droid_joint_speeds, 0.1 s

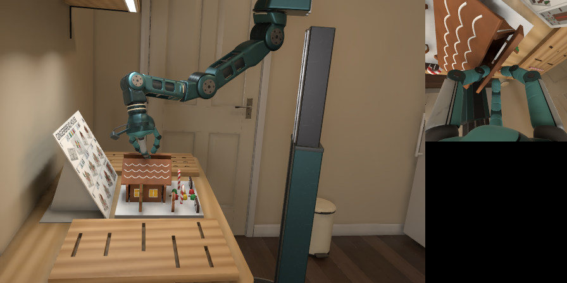R joints -42 50 48 21 -100 126, 441 329 166, -12 -44 -89, 26 -88 40, 24, tips 0 -22 152, 17 10 152, -17 10 153. Torso joints 816. Base. Camera 64 1557 513, 12 -97 -22, -99 -14 7

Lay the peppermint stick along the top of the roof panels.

[-0.04, 0.08, -0.12, 0.00, 0.05, 0.02, 0.84, 0.000, 0.000, 0.000, 0.000, 0.000, 0.000, 0.000, 0.000, 0.000, 0.000, 0.000, 0.000, 0.00]
